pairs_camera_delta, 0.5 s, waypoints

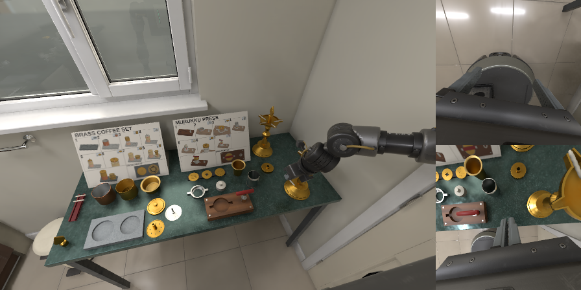R 292 128 729, -13 43 89, 94 -23 25, 4. L -297 922 625, 0 64 77, 0 -77 64, 110. Base. Camera 1622, 0 -72 -69

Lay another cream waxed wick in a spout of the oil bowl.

R: position x=+79 y=-72 z=-28 rotation rx=-8.2 ry=+6.1 rz=+2.1 grip=-4 | L: position x=+0 y=+0 z=+0 | base forward=+0 left=+0 turn_left=+0.0
